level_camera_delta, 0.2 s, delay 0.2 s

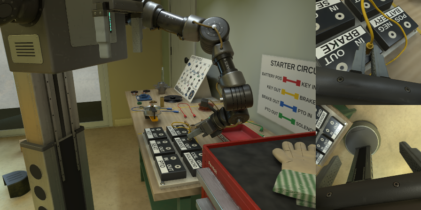R -73 34 519, 0 100 0, -43 0 -91, 110. L 120 393 880, -66 60 45, 57 1 82, 11. Base. Camera 454, -1 29 96, 100 3 0

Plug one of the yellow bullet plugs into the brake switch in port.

R500500500 L500500500500500500523 B500500500
